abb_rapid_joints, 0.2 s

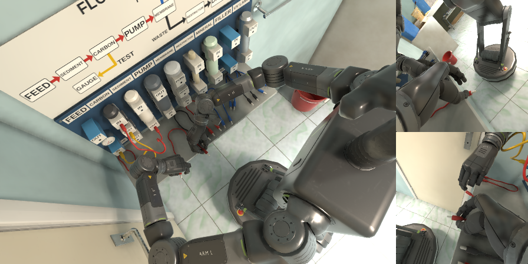R joints 60 12 -82 72 -80 55 157, 390 103 38, -42 11 -90, 24 97 0, 8, tips 15 35 124, 24 57 126, 6 57 125, -10 42 56, -22 42 51. L joints 56 48 -69 81 -74 86 82, 403 246 47, -1 0 -100, 56 83 0, 20, tips 15 -29 124, 23 -65 125, 6 -64 125, -10 -40 66, -22 -39 60. Torso joints 378. Base. Camera 151 279 972, 31 -23 -92, -79 -61 -11
T_ROB_R: MoveAbsJ [59.7,12.1,-81.6,71.7,-80.4,54.9,157.3], vmax, fine, tool0;
T_ROB_R: g_MoveTo 7.6;
T_ROB_R: Set_thumb [15.1,34.6,124.1];
T_ROB_R: Set_index [23.7,57.3,125.5];
T_ROB_R: Set_middle [6.4,57.1,125.5];
T_ROB_R: Set_ring [-9.7,42.1,56.2];
T_ROB_R: Set_little [-21.9,42.1,50.7];
T_ROB_L: MoveAbsJ [56.0,48.3,-68.8,81.0,-74.1,85.8,82.0], vmax, fine, tool0;
T_ROB_L: g_MoveTo 20.5;
T_ROB_L: Set_thumb [14.9,-29.1,124.3];
T_ROB_L: Set_index [23.3,-64.6,125.5];
T_ROB_L: Set_middle [6.4,-64.4,124.9];
T_ROB_L: Set_ring [-9.8,-40.2,66.2];
T_ROB_L: Set_little [-21.6,-39.1,59.7];
Set_torso [378.3];
Set_base [0.0,0.0,0.0];

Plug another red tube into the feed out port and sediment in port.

T_ROB_R: MoveAbsJ [59.7,12.1,-81.7,71.8,-80.5,54.9,157.4], vmax, fine, tool0;
T_ROB_R: g_MoveTo 0.0;
T_ROB_R: Set_thumb [16.3,45.5,120.9];
T_ROB_R: Set_index [22.5,51.9,123.9];
T_ROB_R: Set_middle [5.8,52.5,123.4];
T_ROB_R: Set_ring [-9.9,41.9,56.4];
T_ROB_R: Set_little [-21.5,41.9,51.0];
T_ROB_L: MoveAbsJ [58.6,41.9,-69.3,71.8,-75.0,87.7,79.4], vmax, fine, tool0;
T_ROB_L: g_MoveTo 20.6;
T_ROB_L: Set_thumb [14.8,-29.2,124.7];
T_ROB_L: Set_index [23.3,-64.8,125.5];
T_ROB_L: Set_middle [6.4,-64.3,124.7];
T_ROB_L: Set_ring [-10.0,-40.3,66.1];
T_ROB_L: Set_little [-21.4,-39.1,59.8];
Set_base [0.2,-0.1,0.0];
